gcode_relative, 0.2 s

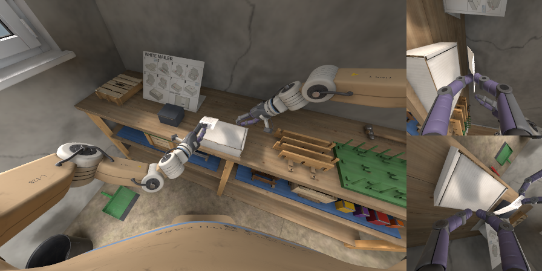R 514 -173 166, 29 46 -84, -19 88 43, 6, tips 0 -12 146, 0 11 146. L 497 -7 159, 86 -48 -15, 16 -2 99, 0, tips 0 5 146, 0 -6 146. Base. Head 0 52. Camera 94 -1 620, 61 0 -79, 0 -100 0

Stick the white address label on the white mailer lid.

T1 G91 G1 X18.6 Y0.2 Z-2.4 A3.4 B1.2 C-5.8 S6.4
T2 G91 G1 X-6.4 Y-40.2 Z-4.9 A1.3 B0.6 C-1.1 S0.0
